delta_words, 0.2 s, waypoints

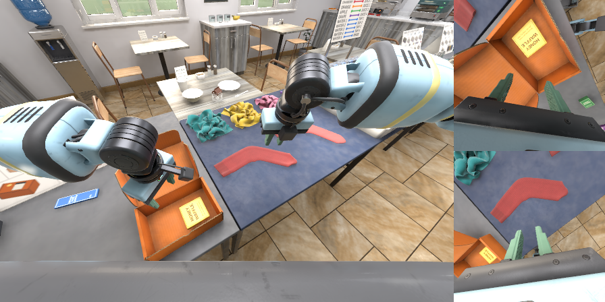R 141 319 329, -1 96 28, 100 0 3, 26. L -178 389 198, -9 99 9, -36 5 -93, 65. Base. Head 0 48. Camera 565, 0 74 67, 100 0 0

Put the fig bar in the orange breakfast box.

R right 0 L left 42 up 37 near 7 tipnear 1 ccw 26 tipright 3 B500500500 E501499
